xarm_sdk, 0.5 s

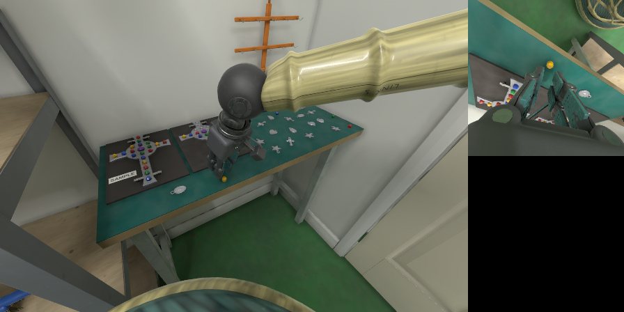R 401 254 45, 9 33 -94, -96 26 0, 20. Camera 123 43 369, 66 39 -64, 51 -86 0
arm.set_servo_cartesian([400.6, 254.0, 45.5, -179.7, 20.2, -105.2])
arm.set_gripper_position(149)

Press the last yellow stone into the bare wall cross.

arm.set_servo_cartesian([401.6, 254.7, 37.2, -179.8, 20.1, -105.2])
